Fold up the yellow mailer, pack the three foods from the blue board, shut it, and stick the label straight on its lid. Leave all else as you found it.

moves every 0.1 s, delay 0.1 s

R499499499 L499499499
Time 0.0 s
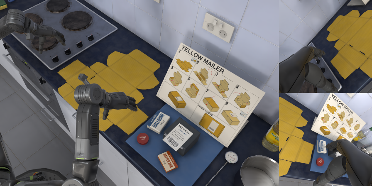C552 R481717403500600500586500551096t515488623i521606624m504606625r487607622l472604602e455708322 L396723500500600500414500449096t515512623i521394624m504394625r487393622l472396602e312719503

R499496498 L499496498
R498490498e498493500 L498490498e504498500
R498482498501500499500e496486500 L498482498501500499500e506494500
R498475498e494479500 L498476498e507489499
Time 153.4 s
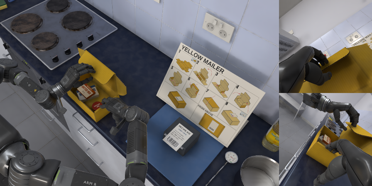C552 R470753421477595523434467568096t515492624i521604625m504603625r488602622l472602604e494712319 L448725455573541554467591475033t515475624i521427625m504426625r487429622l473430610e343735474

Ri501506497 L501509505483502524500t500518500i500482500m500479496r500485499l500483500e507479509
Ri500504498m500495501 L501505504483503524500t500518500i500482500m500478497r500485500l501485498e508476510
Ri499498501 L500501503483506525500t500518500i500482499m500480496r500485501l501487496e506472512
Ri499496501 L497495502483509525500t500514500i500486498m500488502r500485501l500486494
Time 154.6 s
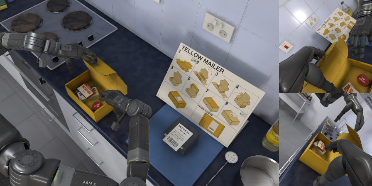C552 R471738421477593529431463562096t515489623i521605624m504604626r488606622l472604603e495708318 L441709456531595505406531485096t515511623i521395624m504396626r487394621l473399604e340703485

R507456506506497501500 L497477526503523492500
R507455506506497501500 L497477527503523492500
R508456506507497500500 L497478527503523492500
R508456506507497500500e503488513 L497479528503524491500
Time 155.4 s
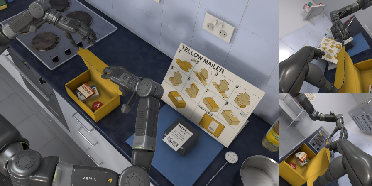C552 R477705428472586542427453550096t515489623i521605624m504605625r488606622l472604603e497701327 L441695477548587487424548543096t515511623i521395624m504395625r487394621l473400604e336705485

R504500537507497500500 L498524525503524492500
R503512539506497500500 L498527523503524492500
R502519539506498501500e496509535 L498527521504524492500
R501519536506498501500e494510532 L498526518504522492500
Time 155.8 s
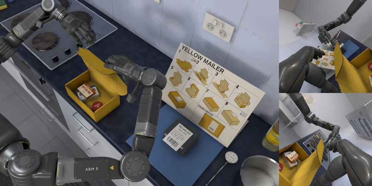C552 R479706442470582548426448542096t515489623i521605624m504605625r488606622l472604603e497703340 L441704487551582474447553566096t515511623i521395624m504395625r487394621l473400604e345710483

R500512523505499500500 L498516511503514495500
L498506504501506498500
hold
hold
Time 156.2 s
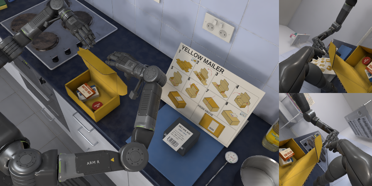C552 R480710451469580552425446538096t515489623i521605624m504605625r488606622l472604603e495706348 L441710491551580468463555575096t515511623i521395624m504395625r487394621l473400604e354709481

hold
hold
L500500500
R499499501
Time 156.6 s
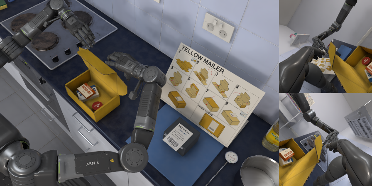C552 R480710450469580552425446539096t515489623i521605624m504605625r488606622l472604603e495706348 L440710491551580468462554575096t515511623i521395624m504395625r487394621l473400604e354709481

L499500499
hold
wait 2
R499510499500499500500l500501500 L499510500500502500500t500501500m500499500r500499500l499496498
R499521499499498500500 L499520500t501500500r500500501
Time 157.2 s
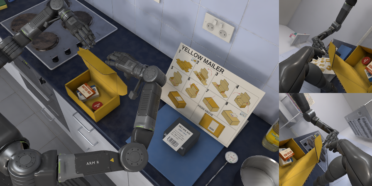C552 R480710451469580552425446539096t515489623i521605624m504605625r488606622l472604603e495706349 L441710491551580468462554575096t515511623i521395624m504395625r487394621l473400604e354709481

R497528498495498501500 L498527498499502505500t501500500m500500499
R496524497491500503500t500503501i500497501m500497500r500497500l500499501 L497524497497500509500t500497501i500502501m500502500r500504500l500501501
R493515495490504505500 L495516495495496510500t500495501m500501500
R493508493492509507500t500502501 L493509493494492508500t499490503i500506502m500502501e482511503
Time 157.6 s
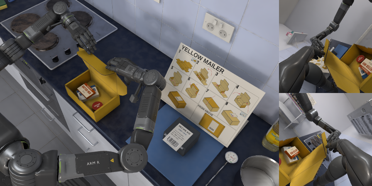C552 R479718450467581548425446539096t515489623i521605624m504605625r488606622l473603603e495709349 L440718490547581466462554575096t516512623i521394624m504394625r487394622l472396602e355711480

R492505493494511507500i500496501e503502480 L492505492494489507500t500492502r500504500l500503502
R492505493494512507500t500504500i500499500m500496500r500499500e503500479 L493505492493488507500r500503500
R492503495495512507500t500507502i499497501m500497501r500496500l500497502 L495505493492488505500
R493503497497512508500t501508502i499497501 L497504493492488504500
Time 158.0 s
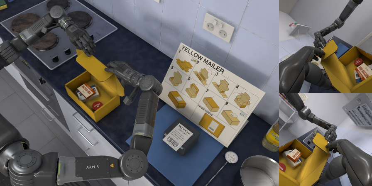C552 R476721447464583544437444554096t514492624i522605624m504603625r488603622l473602604e496710343 L437720488543583463448556564095t514503625i521394624m504393625r488400621l472400605e347716481

R493503498498512508500 L498504493492488503500
R492503498499512508500 L498503492493488502500
R491502499501513507500t502505501i499496501m500497500r500498500l499500500 L499504492493487499500
R491502499504514506500 L499504491494486497500
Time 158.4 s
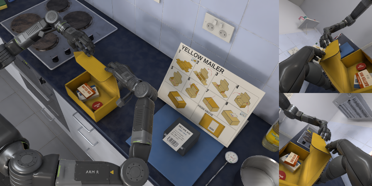C552 R474721446463580547452440564091t512496625i522604625m504602626r488599622l473598606e496711336 L436721486546580461437560550093t512503625i522396625m504395626r488400621l472402605e339721481

R491502499505515505500 L499503491495485495500
R490502499506515505500 L499503491495485494500
R491502500508513505500t503505501i499498501m500498500r500499500l500501500 L500502491495486493500t503497501i499504501m500502500r500501500
R492502501509511505500 L501503492495488492500
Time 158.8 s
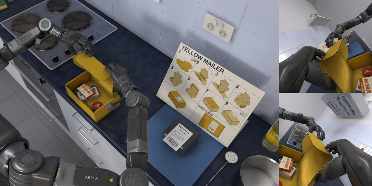C552 R472721446467575558469434568088t512498625i521602625m504600625r488598622l472596606e495713327 L436721483557574465434567533092t512503625i521397625m504397626r488400621l472402605e329728479

R493502502510511505500i500498501 L502502493494489490500l499500500
R492502501510509505500 L500503492494491490500i500503501r500501500l500501500
R482505489508499505500e491524488 L488506483495501492500
R472509476506489504500e487531484 L475509472497511494500e482516488
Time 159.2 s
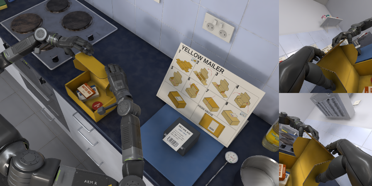C552 R470722447472565571482424563084t513500626i521600626m504598625r488597622l472597606e494717322 L437722481570565470438576519089t513502626i521399626m504398626r488401621l472403606e323735475

R466515469506484503500e483535482 L468515467497516495500
R468517470505485502500t503502500e481535484 L469517469497515495500l499496498
R477517478501487500500t504501500i500498500e488522492 L477517478499513499500t504498501
R487512487497487497500e498506501 L486513488503513503500i499504501
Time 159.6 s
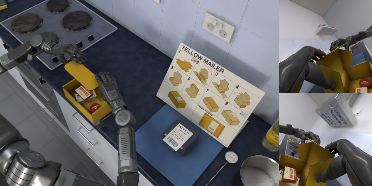C552 R459726437459558570476419554084t512500626i521601626m504598625r488597622l472597606e488728316 L427726470569558457447581525089t512502626i521398625m504398626r488402621l473406607e316741470

R494509492495487495500t503502500r500499500e505494508 L492509495505513506500
R495509494493487495500t502503500m500499500l500499500 L493509496506513507500t501499500
R496510494493487495500 L493509496506513507500t500499500i500503501
R496510494493488495500 L493509496505512507500
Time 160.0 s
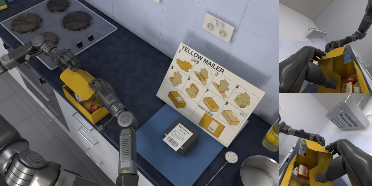C552 R455730432450563559464423552081t515502625i521599626m504598625r488596622l472597606e488729317 L422731466558564449448577538087t515500626i521398625m504398626r488402621l473405607e317740471

R497507496495492496500 L496506498503508505500m500501500r500501500l499497499
hold
hold
hold
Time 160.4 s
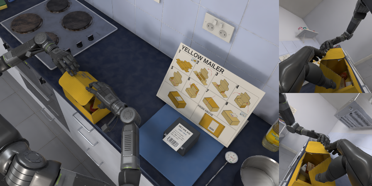C552 R453733430447569549454428552080t515503625i522599626m504597625r488596622l472596606e489728320 L420733465548569446449572547086t515499626i522398626m504399626r488402621l472403606e320738473

hold
hold
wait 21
L496494496503494502500
L492487491505488505500
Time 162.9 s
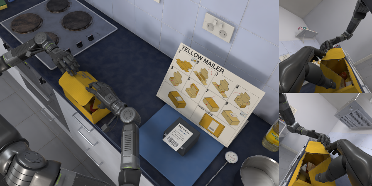C552 R453733430447569549454428552080t515503625i522599626m504597625r488596622l472596606e489727320 L420733465548569446449572547086t515499626i522398626m504399626r488402621l472402606e320738473

L488482488507485506500
R500501500 L488481487506485506500t500499500i499501500
L489481487506485506500t500498500i500502500m500501500
L492481486506485506500t500503498i500499499m500504499r500506500l500504502
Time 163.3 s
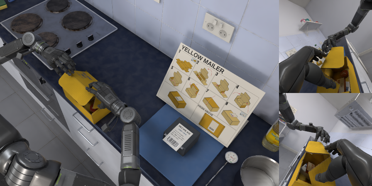C552 R453733430447569549454428552080t515503625i522599626m504597625r488596622l472596606e489727320 L416727462551577462435563541083t515499626i521402627m504399626r488402621l472402606e309732474

L497481485506485506500t500499498i500504499m500509499
L502483484506485506500t500498499i500507500m500506500r500501500l500501500
L508490486504484507500t500487501i500508501r500501500l500501501
L512498489502484509500t500500499i500499499m500502500r500503500l500502501
